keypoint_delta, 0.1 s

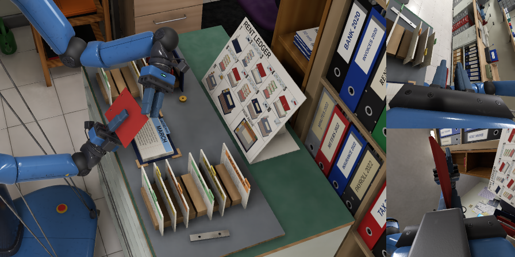R -145 1103 1004, 65 -70 31, 68 71 17, 8. L -71 1032 957, -16 46 -87, -74 -65 -20, 22. Base. Camera 1309, 4 75 66, 100 -5 0

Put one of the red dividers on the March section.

R494499513533530500518524496 L509487466518525505524515510 B500500500
